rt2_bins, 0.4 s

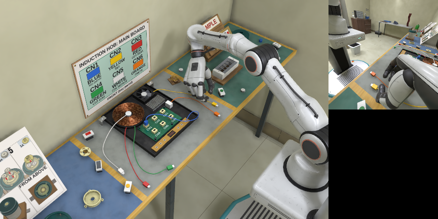R 591 -123 49, -44 -11 -89, -26 97 1, 12, tips 25 43 155, 24 91 157, 9 61 106, -14 57 94, -30 56 84. Base. Camera 10 858 1153, 45 -52 -73, -75 -66 0

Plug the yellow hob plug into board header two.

0 126 120 112 126 135 129 232 128 128 128 128 128 128 128 128 128 128 128 128 128 128 128 128 128 128
